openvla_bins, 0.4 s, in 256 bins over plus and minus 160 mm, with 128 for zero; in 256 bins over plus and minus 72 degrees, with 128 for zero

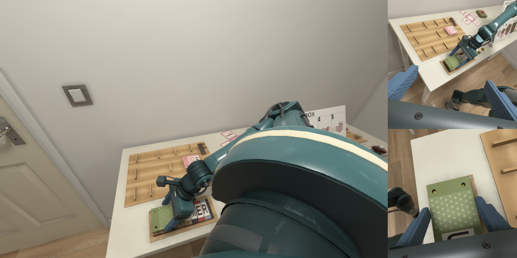R -91 289 505, -52 77 37, -26 -55 79, 75. L -280 153 188, 46 13 88, 87 16 -47, 110. Base. Camera 570, 0 -82 -57

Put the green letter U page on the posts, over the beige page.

128 137 135 128 128 128 151 128 128 128 128 128 128 255 128 128 128
